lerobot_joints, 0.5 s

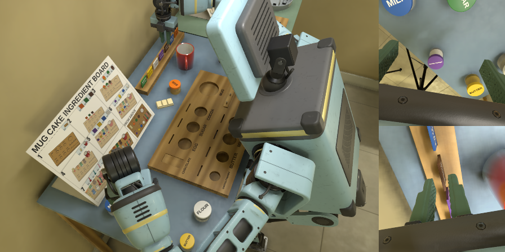R joints 139 34 -108 56 -74 90 -71, 661 -338 84, 1 0 -100, -100 -1 -1, 18. L joints 130 78 -73 116 103 -111 -14, 409 406 143, 0 0 -100, -82 -57 0, 110. Torso joints 321. Base. Camera 143 640 941, 22 -54 -81, -93 -37 -1
{"right_j1.pos": 138.5, "right_j2.pos": 34.1, "right_j3.pos": -108.0, "right_j4.pos": 55.9, "right_j5.pos": -74.2, "right_j6.pos": 89.7, "right_j7.pos": -71.1, "right_grip.pos": 17, "left_j1.pos": 129.9, "left_j2.pos": 77.6, "left_j3.pos": -72.6, "left_j4.pos": 116.0, "left_j5.pos": 102.9, "left_j6.pos": -111.1, "left_j7.pos": -13.8, "left_grip.pos": 100, "t1.pos": 320.8, "forward.pos": 0.0, "left.pos": 0.0, "turn_left.pos": 0.0}

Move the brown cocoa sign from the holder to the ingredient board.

{"right_j1.pos": 135.6, "right_j2.pos": 35.2, "right_j3.pos": -108.2, "right_j4.pos": 57.7, "right_j5.pos": -75.4, "right_j6.pos": 86.2, "right_j7.pos": -70.0, "right_grip.pos": 17, "left_j1.pos": 129.9, "left_j2.pos": 77.6, "left_j3.pos": -72.6, "left_j4.pos": 116.0, "left_j5.pos": 102.9, "left_j6.pos": -111.1, "left_j7.pos": -13.8, "left_grip.pos": 100, "t1.pos": 320.8, "forward.pos": -0.2, "left.pos": -0.2, "turn_left.pos": 0.0}
